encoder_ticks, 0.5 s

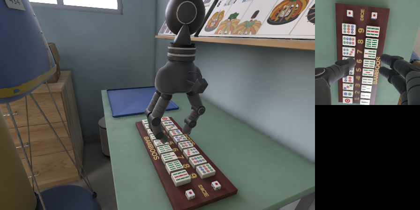R joints 113 58 -122 133 -73 0 -25, 550 -325 916, 1 1 -100, -99 -11 -1, 52, tips 0 -38 177, 15 36 178, -15 36 179. Torso joints 689. Camera 406 -655 1141, 25 88 -40, 96 -26 3
3332,2709,661,3557,1220,2049,1761,52,0,-38,177,15,36,178,-15,36,179,689

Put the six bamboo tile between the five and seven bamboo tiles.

3423,2765,665,3521,1152,2137,1672,52,0,-38,177,15,36,178,-15,37,178,689
